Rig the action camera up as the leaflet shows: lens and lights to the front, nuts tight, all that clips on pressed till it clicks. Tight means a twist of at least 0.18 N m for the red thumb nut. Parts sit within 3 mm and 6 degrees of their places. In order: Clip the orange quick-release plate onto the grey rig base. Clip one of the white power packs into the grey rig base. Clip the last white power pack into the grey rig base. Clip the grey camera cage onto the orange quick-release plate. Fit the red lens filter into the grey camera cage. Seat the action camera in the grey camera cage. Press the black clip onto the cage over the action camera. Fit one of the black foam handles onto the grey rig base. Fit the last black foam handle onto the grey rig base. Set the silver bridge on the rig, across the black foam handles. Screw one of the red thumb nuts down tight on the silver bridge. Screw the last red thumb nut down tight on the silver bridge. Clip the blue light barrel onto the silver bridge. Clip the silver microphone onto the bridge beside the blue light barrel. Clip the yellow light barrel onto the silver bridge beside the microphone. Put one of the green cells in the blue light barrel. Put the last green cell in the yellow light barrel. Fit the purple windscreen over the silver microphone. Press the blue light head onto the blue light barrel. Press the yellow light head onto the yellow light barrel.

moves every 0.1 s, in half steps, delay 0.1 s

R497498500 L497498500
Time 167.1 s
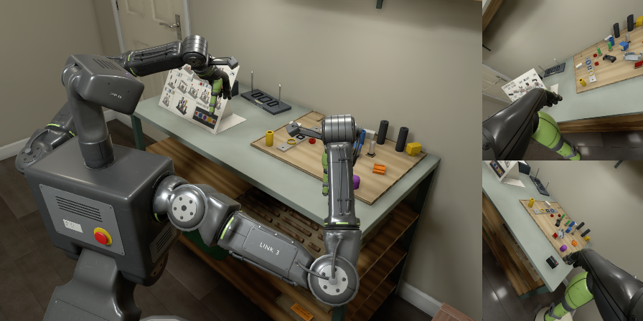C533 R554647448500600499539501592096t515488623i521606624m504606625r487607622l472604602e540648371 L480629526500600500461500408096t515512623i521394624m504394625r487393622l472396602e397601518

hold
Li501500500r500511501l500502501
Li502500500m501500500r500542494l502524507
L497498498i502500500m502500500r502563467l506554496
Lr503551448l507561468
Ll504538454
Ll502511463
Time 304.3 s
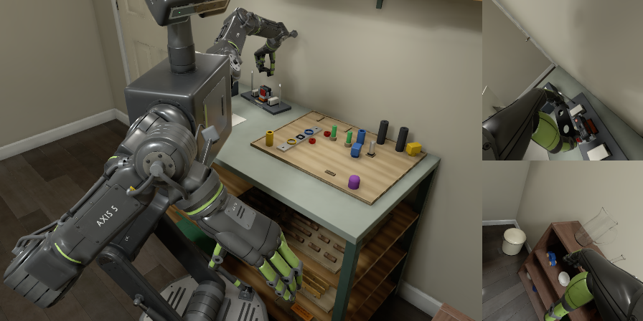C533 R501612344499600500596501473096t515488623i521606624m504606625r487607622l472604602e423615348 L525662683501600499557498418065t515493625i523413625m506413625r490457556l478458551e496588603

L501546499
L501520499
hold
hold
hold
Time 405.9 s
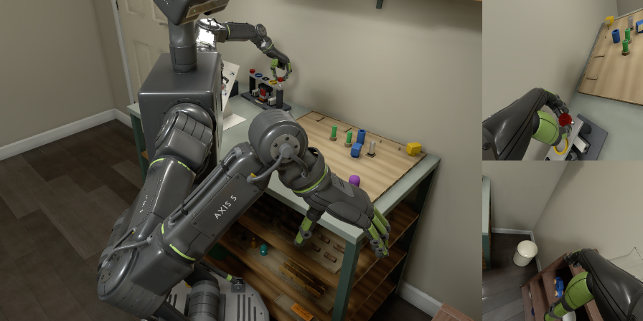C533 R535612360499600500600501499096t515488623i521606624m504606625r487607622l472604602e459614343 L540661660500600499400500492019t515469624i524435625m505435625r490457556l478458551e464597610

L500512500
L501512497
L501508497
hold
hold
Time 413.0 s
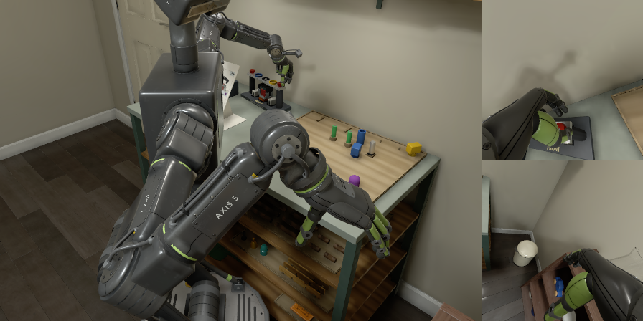C533 R536612360499600500600501499096t515488623i521606624m504606625r487607622l472604602e459615343 L545666661500600500451500413029t516475624i524432625m506431625r490460566l478461560e468589609

L433496499i500499500
L474498469t492494499
L535502450t498498500
L570500461i500502500
L565502495i500508499
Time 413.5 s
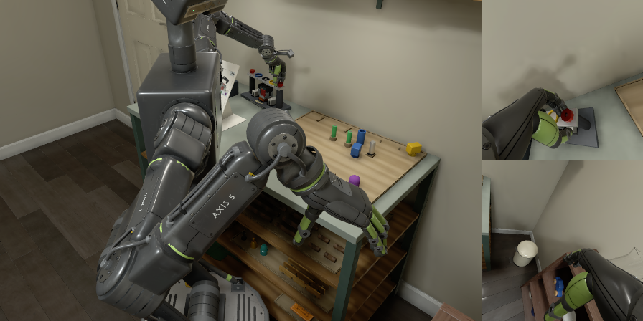C533 R535612360499600500600501499096t515488623i521606624m504606625r487607622l472604602e459614343 L540665658500600501452501412033t514475624i524427626m506427626r490460566l478461560e465581607

L525500529t501500500i500503500m501505499
L466498547
L441496534i500499500
L465496501t495499500
L501498478t491493499
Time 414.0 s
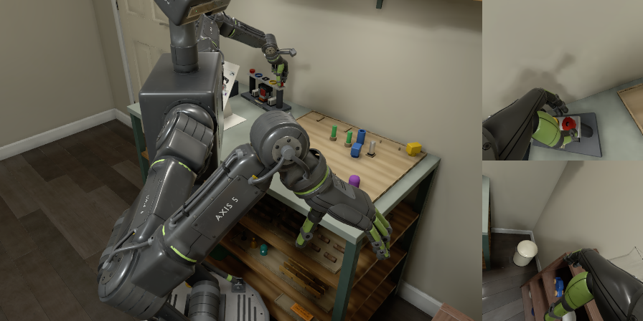C533 R535612359499600500600501499096t515488623i521606624m504606625r487607622l472604602e459614343 L539666663500600500452500413034t520481625i524432625m507432625r490460566l478461560e467585608

L513500480t495494499
Lt499498499
Lt501500500
hold
L489498497t501501500
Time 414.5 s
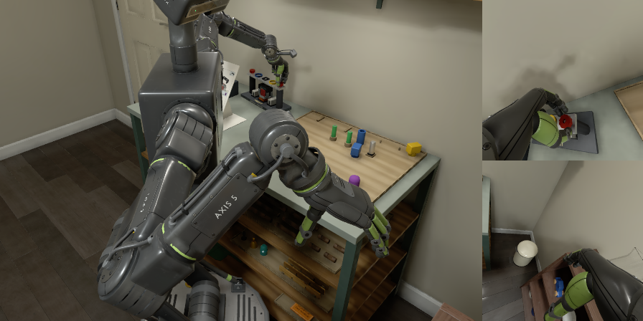C533 R535612360499600500600501499096t515488623i521606624m504606625r487607622l472604602e459614343 L541666660500600500451500413028t514475624i524431625m507432625r490460566l478461560e466584608

L466498498
L471498492
L521498470i500502500
L560500467i499506499
L562500497i500508499
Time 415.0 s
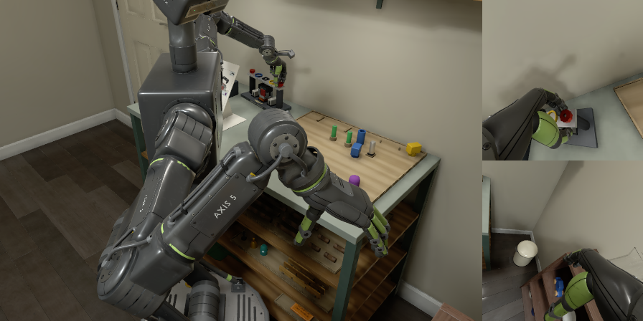C533 R535612360499600500600501499096t515488623i521606624m504606625r487607622l472604602e459614343 L540665657500600501452501412033t515475624i524428626m506427626r490460566l478461560e465581607

L525500529i500502499
L466498547
L432498535i500499500
L434496501t495498500
L473496468t493493500
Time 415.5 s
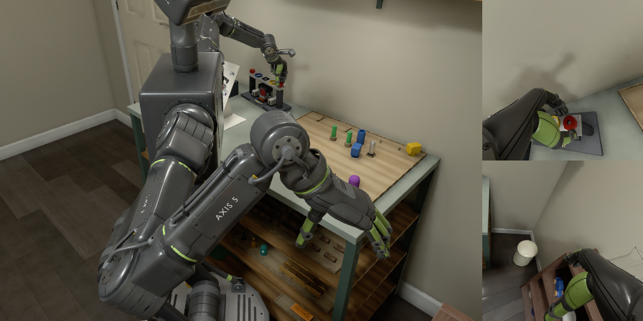C533 R535612359499600500600501499096t515488623i521606624m504606625r487607622l472604602e459614343 L537666663500600500452500413032t518479625i524432625m507431625r490460566l478461560e467584608

L530502450t498497500
L567502460t500499500
L563502496i500507500
L525500529i500502500m500505499
L466498547t500501500
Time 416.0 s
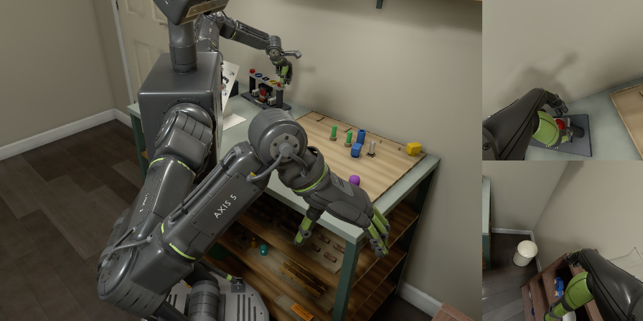C533 R535612360499600500600501499096t515488623i521606624m504606625r487607622l472604602e459615343 L546666659500600500451500413028t515475625i524431626m507431625r490460566l478461560e468587609

L433496533
L433496499m500499500
L473498468t492493499
L533502451t498497499
L570502461t500499500
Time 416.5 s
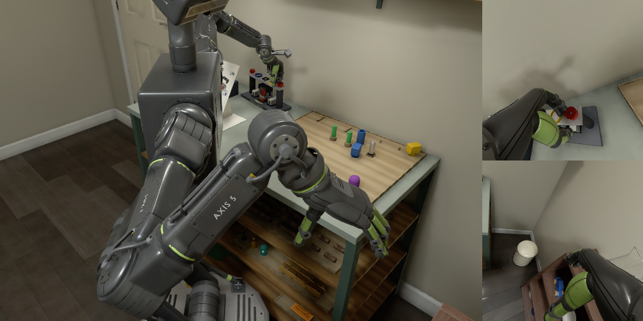C533 R535612360499600500600501499096t515488623i521606624m504606625r487607622l472604602e459614343 L536665660500600501452501412032t514475625i524426626m507431625r490460566l478461560e465579607

L565502495i500507499
L525500529m500505499
L465498546
L431496534m500501500
L433496499i500499500
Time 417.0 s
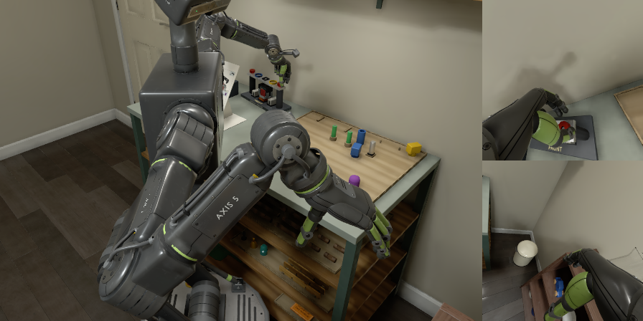C533 R536612359499600500600501499096t515488623i521606624m504606625r487607622l472604602e459615343 L542666662501600499451500413032t523479625i524432625m506431625r490460566l478461560e468587609

L474496469t492494499
L531502452t498498499
L567502460i500503500
L562502497t501500500i500507499
L524500530
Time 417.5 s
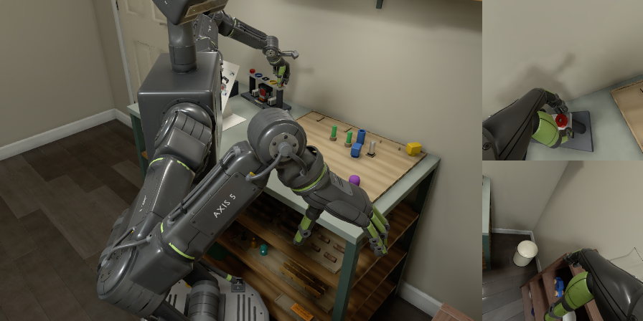C533 R535612360499600500600501499096t515488623i521606624m504606625r487607622l472604602e459614343 L544666657500600500452500413030t514475624i524430626m506429626r490460566l478461560e467583608

L465498546i500501500
L433496533
L433496499t494498500i500499500
L471498469t491494499
L530502450t497498499
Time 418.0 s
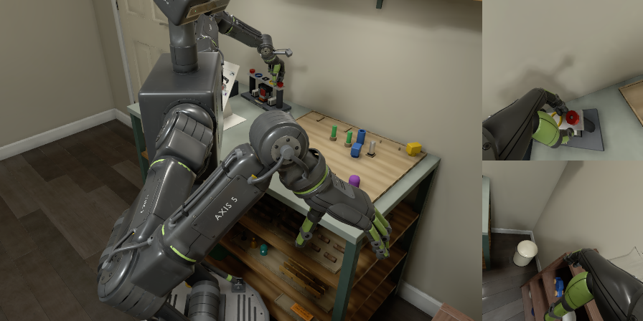C533 R535612359499600500600501499096t515488623i521606624m504606625r487607622l472604602e459614343 L536666661501600500451501413031t516476625i524431625m507429626r490460566l478461560e466581607

L567502460t500499500
L563502496t501500500i500507499
L525500529
L466496547i500501500
L441496534
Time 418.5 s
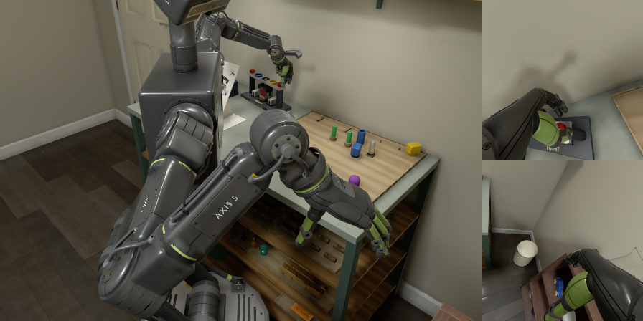C533 R536612360499600500600501499096t515488623i521606624m504606625r487607622l472604602e459615343 L544666662501600499451500413030t520477625i524432625m506431626r490460566l478461560e469586609

L467496500
L500496477t491493499
L512498481t495494499
L507500493t499498500
Lt501500500
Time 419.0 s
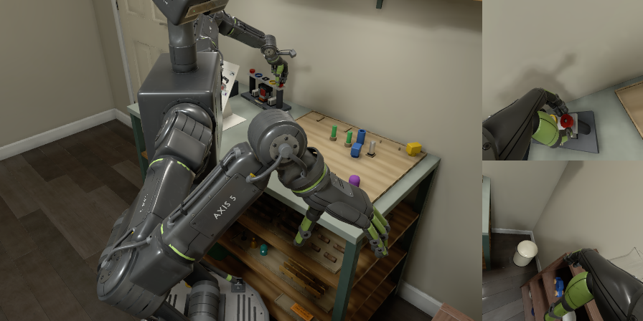C533 R535612360499600500600501499096t515488623i521606624m504606625r487607622l472604602e459614343 L540666660500600500452500413028t514474624i524432625m506431626r490460566l478461560e467583608

hold
Lt501495500i500504500m500506500
hold
L498498501500506500500t500495500i500505500m500506500
L498500501500520500500t500501500i500505500m500501500
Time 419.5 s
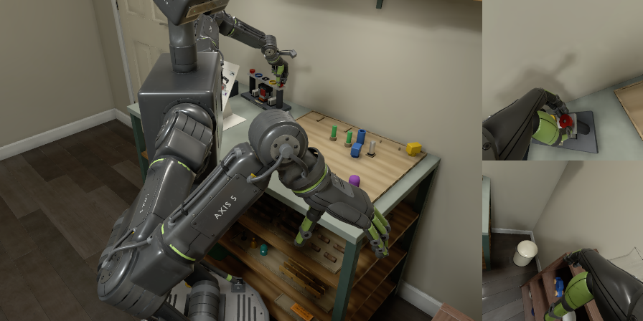C533 R535612360499600500600501499096t515488623i521606624m504606625r487607622l472604602e459614343 L541666660500600500451500413022t515472625i524435625m506435626r490460566l478461560e467583608

L498500501500532500500i500505500
L499500498500536500500t500489497i499503499m500506498l501500499
L499498498500536500500t501476493i498508497m499511496r500500497l501500497
L498498501501536502500t501474491i498509496m499512495
L498498501501538502500t500474491i498511496m499512495r500500497l501500497
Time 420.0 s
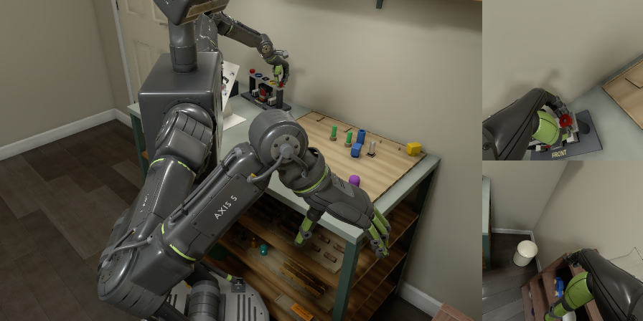C533 R535612360499600500600501499096t515488623i521606624m504606625r487607622l472604602e459614343 L540666660500600500425500434019t517471624i523437625m506437626r490460563l479461558e465584608

L498498501500538500500t500472490i498513496m500513494r500500497l501499497
L499496503500532500500t500470488i498515495m500515493
L501496502502518499500t499469487r500500497l500500498
Li498515494r500500497l500500498
Ll500500498
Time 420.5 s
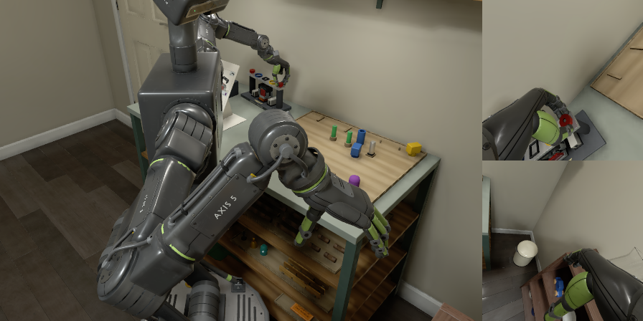C533 R535612360499600500600501499096t515488623i521606624m504606625r487607622l472604602e459615343 L540666660501600500413501451018t518470624i524438625m506438625r490460560l479461554e463588609

hold
Lt498480493i499509497m500509496
Lt500497499i500501499m500502499r500500501l500500501
Lt500502500i500498500m500498500
Lt500503500i500496500m500496500
Lt499506500i500492501m500491500r500500501l500500501
Lt497507500i500492501m500491500r500500503l500501502
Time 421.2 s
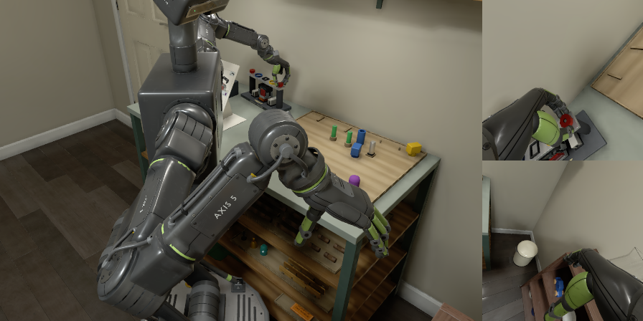C533 R535612360499600500600501499096t515488623i521606624m504606625r487607622l472604602e459614343 L540666660501600501413501451023t519474625i524435625m506435625r491460559l479460554e462588609

Lt497506500i499495500m500495500r500500503l501501503
Lt497502500r499499503
Lt499499500r499499504l500500502
Ll500500502
Lt500499500r500500502
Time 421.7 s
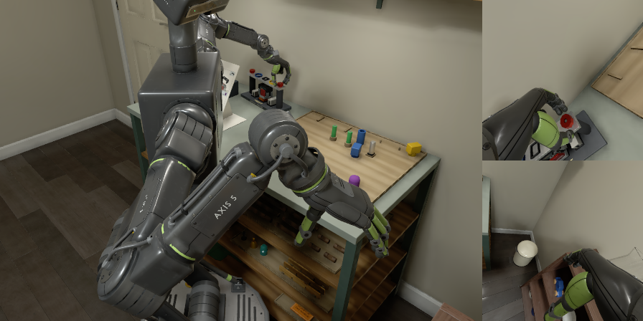C533 R535612360499600500600501499096t515488623i521606624m504606625r487607622l472604602e459614343 L540666660501600501413501451037t515480625i523428625m507428625r490460563l479461557e462588609

Lr500500501l500500502
hold
hold
L479500511498500501500t500496499i500501500m500502499
L463502516t500487497i500505499m500506498r500500499l501499499
L488500484499492503500t500494499i500502500m500503499r501500500l500499500
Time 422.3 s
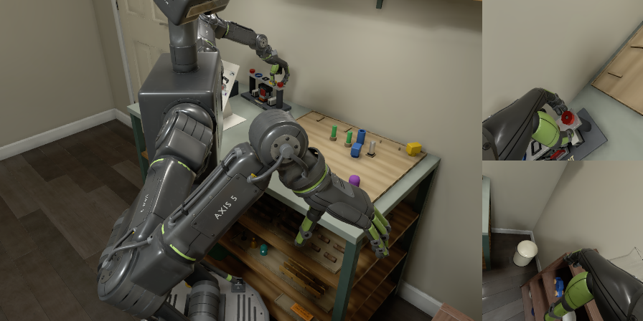C533 R535612360499600500600501499096t515488623i521606624m504606625r487607622l472604602e459614343 L537666662500600500413500451033t516477624i523428625m507429625r490460566l478461559e462588609

L526500444499484503500t501486497i499509498m499506498r500500498l500499498
L550500448500480500500t502481494i499516497m499509497r500500497l500500497
L558500480499480498500l501500497e543506504
L525500525499480498500t500510502i501498501m501501501r500500499l501500500e528522506
L468498562500478500500t498519505m501494503r500500502l500500502e505512504
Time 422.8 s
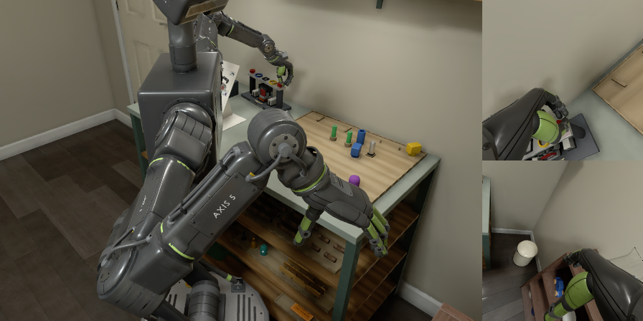C533 R535612359499600500600501499096t515488623i521606624m504606625r487607622l472604602e459615343 L545666657500600500422500438001t517455618i522440623m505439622r490460563l479461556e466584608

L441500544500476500500t496521506e492478495
L431504503502476503500t490521505r500500502l500500502e495440484
L464506469502478506500t484523505r500500502e519434481
L517510449500480504500t481524504e540466489
L551512465499480503500t483520502e539508502
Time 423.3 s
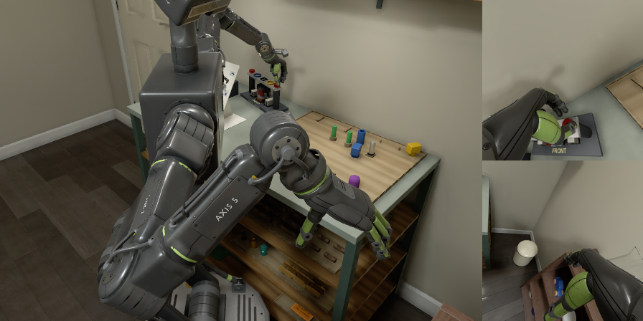C533 R535612359499600500600501499096t515488623i521606624m504606625r487607622l472604602e459615343 L538665658500600500437500422029t523476624i524432625m506431625r490460566l479461559e468576606

L556504510500480500500t492499500
L513500544500482500500t499491499
L455500552500486500500t502489499
L433494528502492499500
L439494489t494493499
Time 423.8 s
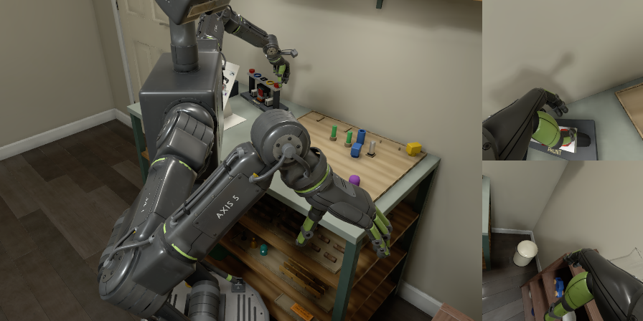C533 R536612359499600500600501499096t515488623i521606624m504606625r487607622l472604602e458614343 L540667662501600499451499413032t528479624i524432625m506431625r490460566l479461559e472578606

L476496466t489495500
L529498456t487496500
L558500475t487497499e521526508
L552502512t494500500
L509502541t499501500
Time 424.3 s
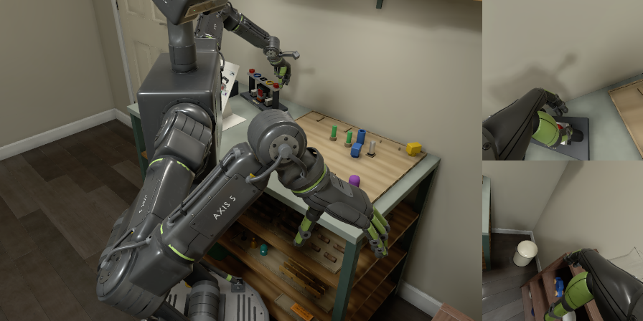C533 R535612360499600500600501499096t515488623i521606624m504606625r487607622l472604602e459614343 L544666656500600500451500413026t513473624i524432625m506431625r490460566l479461559e474576606

L453500549t502502500
L446494527t503501500
L476496489t495501500
L499496472t491503501
L502498480t489505501
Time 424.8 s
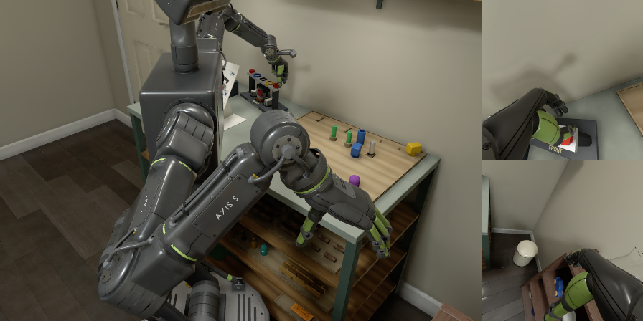C533 R536612360499600500600501499096t515488623i521606624m504606625r487607622l472604602e458614343 L541666661500600500451500413024t522470624i524432625m506431625r490460566l479461559e473577606

Lt490507501
Lt490507500
Lt490508500
L489500497t490513500i500496500m500497500
L485500498t490514500
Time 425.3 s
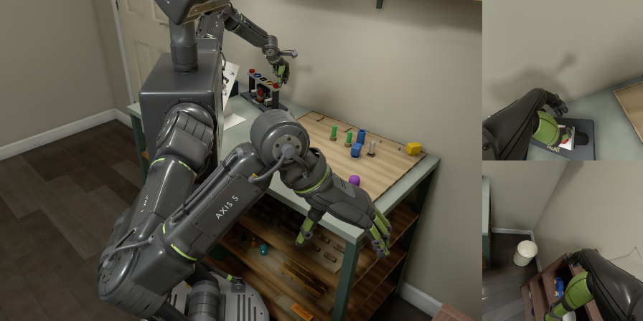C533 R536612360499600500600501499096t515488623i521606624m504606625r487607622l472604602e459614343 L542666660500600500451500413025t517471624i524432625m506431625r490460566l479461559e473577606

Lt490515500m500497500
Lt489516500
Lt489516500
Lt489515500
L489500497t489515500
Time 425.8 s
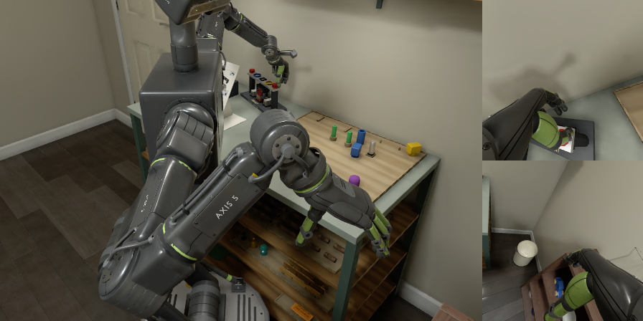C533 R535612360499600500600501499096t515488623i521606624m504606625r487607622l472604602e459614343 L541666660501600500451500413034t516477624i524428625m506428625r490460566l479461559e473576606

hold
hold
Lt497493501i500511500m500512500
Lt499490501
Lt500489500i500511500m500511500
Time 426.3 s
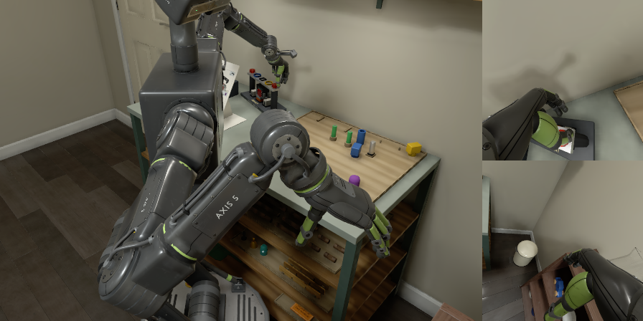C533 R536612360499600500600501499096t515488623i521606624m504606625r487607622l472604602e459614343 L541666660500600500451500413029t516477625i524433626m506433626r490460566l479461559e473576606

Lt498494500
Lt497494499
Li500502499m500502499
L497500502500508500500t498490497i499505499m500504498r500500498l500500499
L496500500500522500500t496497499i500499500m500499500r499500500l500500501
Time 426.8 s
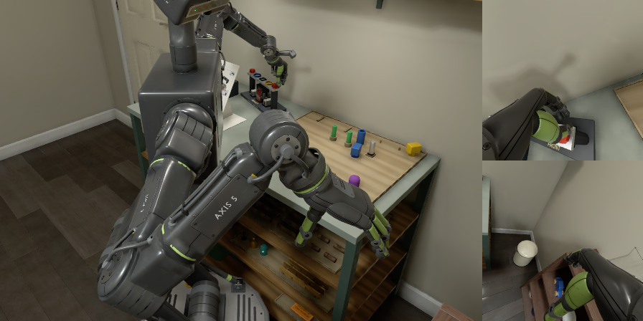C533 R535612360499600500600501499096t515488623i521606624m504606625r487607622l472604602e459614343 L540666660500600500451500413011t518468625i524442625m506441625r490460566l479461559e473576606

L496498500500534500500t496498500i500498501m500498501r500500501
L496498500501538502500t495501501r500500501
L495498503501538502500t494501500
L493500504500538500500t493501500
L493500504500538500500t491502500
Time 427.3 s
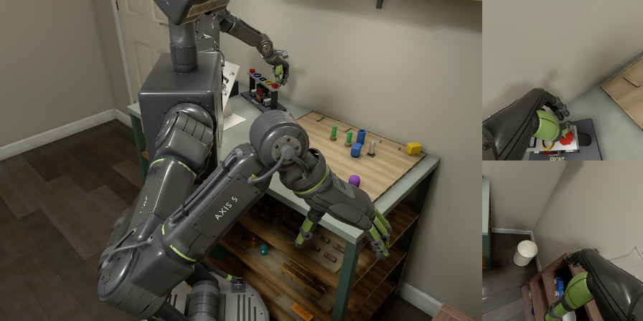C533 R535612359499600500600501499096t515488623i521606624m504606625r487607622l472604602e459614343 L540666659500600500426500432008t520464624i524440626m506440626r490460566l478461560e468579607

L493500504501538502500t490503501
L497500502500488500500t489504501
Lt487505500
L497500502
Lt488506500
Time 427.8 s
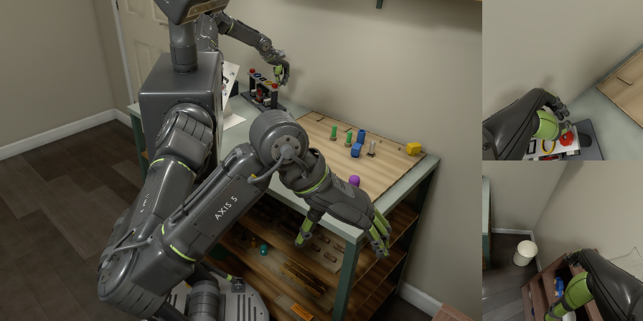C533 R535612359499600500600501499096t515488623i521606624m504606625r487607622l472604602e459614343 L541666659501600499423500436008t517463624i524440626m506440626r490460566l478461560e466582608

Lt489506500
Lt489506500
L498498501500500500500
Lt488506500
L494498501t490506500
hold
Lt491507500i500499500m500499500
Lt491520499i500488500m500487500
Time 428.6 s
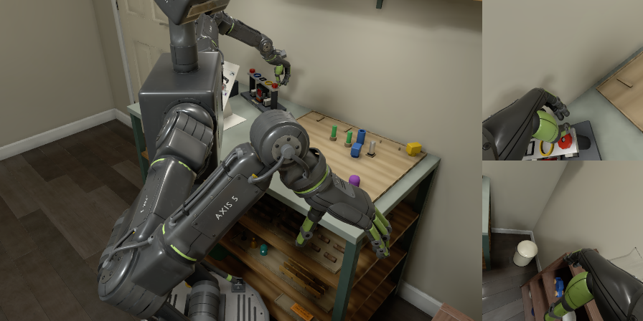C533 R535612360499600500600501499096t515488623i521606624m504606625r487607622l472604602e459614343 L542666659502600498423500436010t514465624i524440626m506440626r490460566l478461560e466582608

Lt492523499
Lt492525499i500490500
L488498500t492524500
Lt492522500
Lt492521500
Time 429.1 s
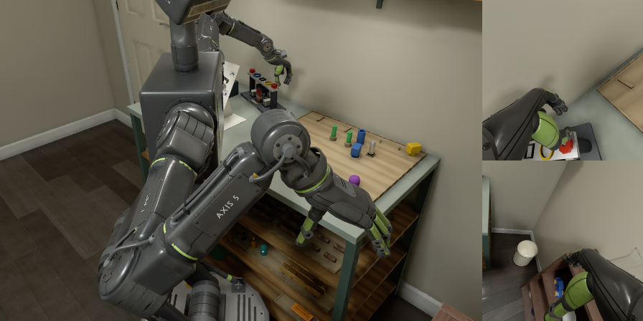C533 R536612360499600500600501499096t515488623i521606624m504606625r487607622l472604602e459614343 L543666659502600499423501436032t515475622i524428626m506428626r490460566l478461560e466583608

hold
Lt492518500
Lt491516500
hold
Lt491514500
hold
Lt491513500
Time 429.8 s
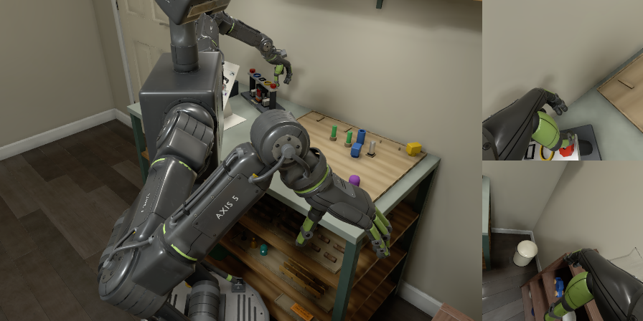C533 R536612360499600500600501499096t515488623i521606624m504606625r487607622l472604602e459614343 L542666659502600499424501435038t516481624i524428626m506428626r490460566l478461560e466582608

Lt492515500i500503500m500502500
L468502509503502505500t497501501m500504500
L438502525504502507500t499497501i500503500
L450504510504496507500t495497500
L493504478504488507500i500502499m500502499l500500499
L530506462500486504500t485507502i500500499m500500499
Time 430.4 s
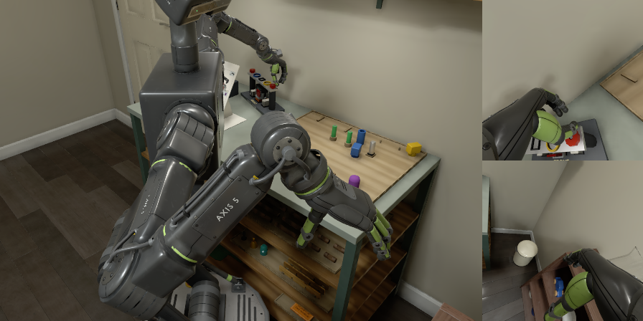C533 R536613359499600500600501499096t515488623i521606624m504606625r487607622l472604602e458615343 L537665661500600500425501434023t530469623i524431626m506431626r490460566l478461560e465580607

L546506487498482501500t487510502m500499500e548498498
L535500525500478500500i500499500l501500500e532524506
L484500550502478499500t499500500
L441498549502478499500t502499500
L440494509502478499500
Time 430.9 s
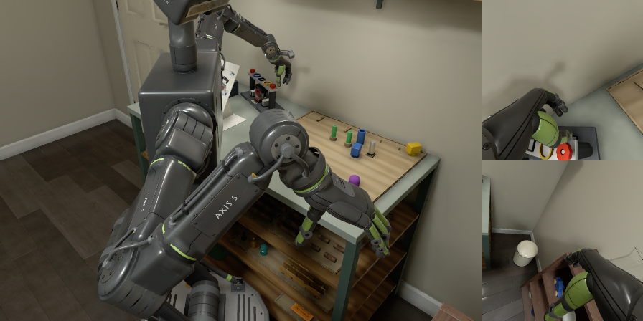C533 R536612360499600500600501499096t515488623i521606624m504606625r487607622l472604602e459614343 L541667663498600500438499421031t512477625i524431625m506431625r490460566l479461559e473579607

L469496465502478499500t501500500
L523500443500480500500e547460480
L565504445498484501500t502512502e545502496
L565504480498490501500t507519504
L530498529t502509501
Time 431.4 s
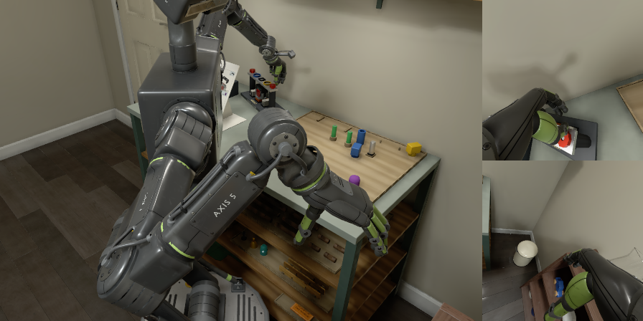C533 R535612360499600500600501499096t515488623i521606624m504606625r487607622l472604602e459614343 L540667658499600501454500411023t513469623i524431625m506431625r490460566l479461559e479571603

L470498547t500501500
L430500539t499498500
L439496501
L469498463e507454481
L524502445e523478488
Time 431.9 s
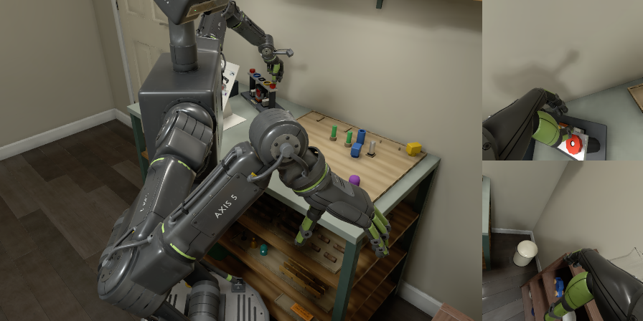C533 R535612360499600500600501499096t515488623i521606624m504606625r487607622l472604602e459614343 L535666665499600501456500410023t517469623i524431625m506431625r490460566l479461559e477572604

L565504450t498515503e528510499
L565506483t502522505
L529498531t500508501
L470498550t501500500
L437498539
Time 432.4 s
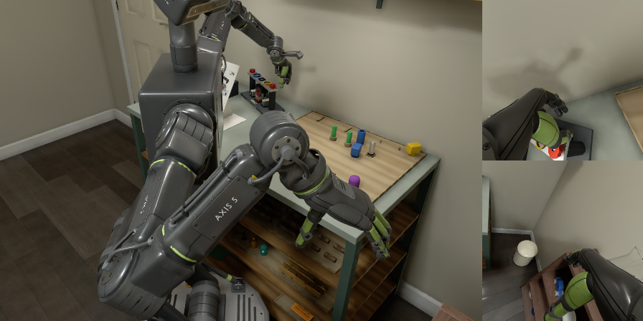C533 R535612359499600500600501499096t515488623i521606624m504606625r487607622l472604602e459614343 L544667660498600501456500410033t514479625i524431625m506431625r490460566l479461559e481575604

L467496500t501497500
L507498470e512478490
L517500471e516486492
Lt499506501
L501498494t499505500
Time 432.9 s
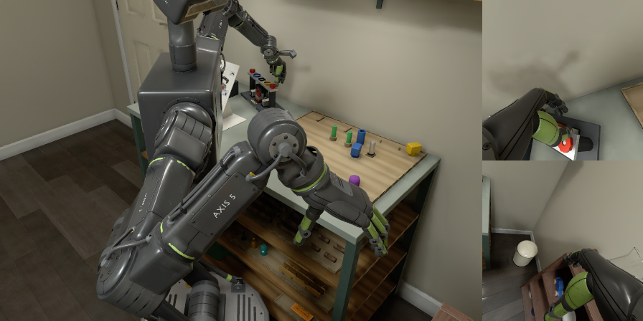C533 R535612360499600500600501499096t515488623i521606624m504606625r487607622l472604602e459614343 L539667662498600501456500410026t516472624i524431625m506431625r490460566l479461559e480572604

hold
Lt499496500i500506500m500505500
L495498496t499496500i500510500
L493498493500504500500t499496500i500506500m500505500
L495498496500518500500t499495500i500504500m500505500
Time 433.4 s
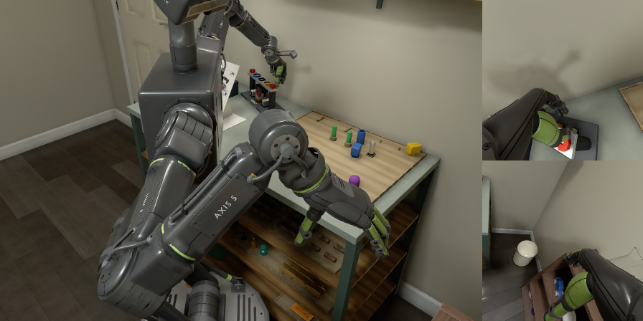C533 R535612360499600500600501499096t515488623i521606624m504606625r487607622l472604602e459614343 L539667661498600501456500410022t516472624i524436625m506434625r490460566l479461559e480571603

L496498498498530501500i500502500m500505500
L496498500498536501500t498497500
L495498503500538500500t498497499i500502500m500502499
L495500503500538500500t498490497i499506499m500506498r500500497l500500498
L498500501500536500500t500485494i498509497m499509496
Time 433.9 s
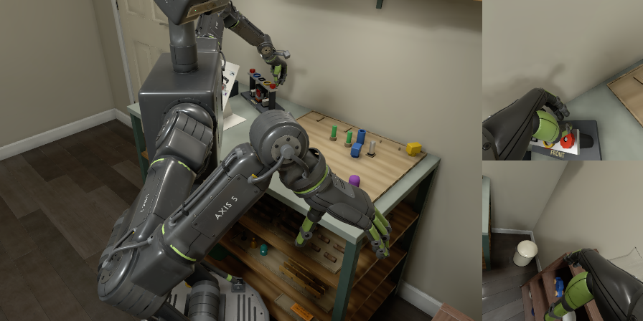C533 R535612360499600500600501499096t515488623i521606624m504606625r487607622l472604602e459614343 L538666660498600501434499424009t517465624i524441625m506440625r490460566l479461559e472574605

L500500500500536500500t500488496i499507498m499507497r500500497l500500497
L502498499500534500500t499508503i501495501m500495502r500500502l500500502
L502498496500522500500r500500502l500500502
hold
Lr500500501
